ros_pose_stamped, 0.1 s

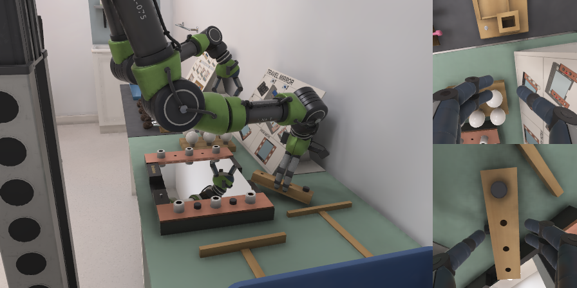R 527 -75 47, -23 1 -97, -63 -77 14, 55, tips 0 -37 145, 12 36 146, -12 36 146. L 511 423 152, 0 0 -100, 97 -24 0, 33, tips 0 25 145, 12 -24 147, -12 -24 146. Base. Camera 90 -871 505, 27 89 -37, 96 -28 3
right_pose: {position: {x: 0.5275, y: -0.0752, z: 0.0475}, orientation: {x: 0.933, y: -0.341, z: -0.111, w: 0.034}}
right_gripper: {position: 0.0554}
right_thumb: {thumb_x: 0.0000, thumb_y: -0.0367, thumb_z: 0.1453}
right_index: {index_x: 0.0115, index_y: 0.0355, index_z: 0.1463}
right_middle: {middle_x: -0.0115, middle_y: 0.0360, middle_z: 0.1464}
left_pose: {position: {x: 0.5109, y: 0.4232, z: 0.1521}, orientation: {x: 0.787, y: 0.617, z: 0.000, w: 0.001}}
left_gripper: {position: 0.0326}
left_thumb: {thumb_x: 0.0000, thumb_y: 0.0253, thumb_z: 0.1451}
left_index: {index_x: 0.0115, index_y: -0.0244, index_z: 0.1468}
left_middle: {middle_x: -0.0115, middle_y: -0.0242, middle_z: 0.1463}
base: {forward: 0.0000, left: 0.0000, turn_left: 0.000}

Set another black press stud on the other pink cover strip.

right_pose: {position: {x: 0.5263, y: -0.0754, z: 0.0428}, orientation: {x: 0.933, y: -0.341, z: -0.110, w: 0.033}}
right_gripper: {position: 0.0558}
right_thumb: {thumb_x: 0.0000, thumb_y: -0.0372, thumb_z: 0.1453}
right_index: {index_x: 0.0115, index_y: 0.0357, index_z: 0.1463}
right_middle: {middle_x: -0.0115, middle_y: 0.0362, middle_z: 0.1464}
left_pose: {position: {x: 0.5110, y: 0.4234, z: 0.1520}, orientation: {x: 0.787, y: 0.617, z: -0.001, w: 0.001}}
left_gripper: {position: 0.0322}
left_thumb: {thumb_x: 0.0000, thumb_y: 0.0254, thumb_z: 0.1450}
left_index: {index_x: 0.0115, index_y: -0.0250, index_z: 0.1467}
left_middle: {middle_x: -0.0115, middle_y: -0.0243, middle_z: 0.1463}
